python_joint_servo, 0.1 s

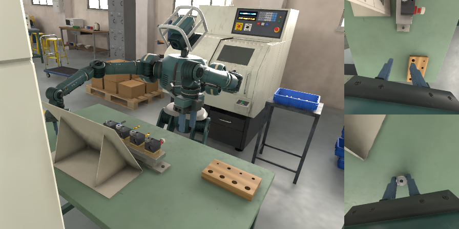R joints 95 41 -117 45 -70 76 -40, 587 -430 23, -1 0 -100, 66 -75 -1, 27. L joints 105 25 -84 46 -89 108 -89, 603 253 245, 0 0 -100, -93 36 0, 46. Torso joints 362. Base. Camera 1327 496 631, -84 -35 -41, -41 91 6
right.servo_j([1.652, 0.713, -2.041, 0.792, -1.222, 1.335, -0.701])
right.gripper.move(0.027)
left.servo_j([1.824, 0.432, -1.472, 0.798, -1.546, 1.879, -1.555])
left.gripper.move(0.046)
torso.move(0.362)
base.move(0.000, 0.000, 0.000)

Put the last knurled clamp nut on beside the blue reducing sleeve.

right.servo_j([1.732, 0.746, -2.031, 0.921, -1.257, 1.381, -0.825])
right.gripper.move(0.014)
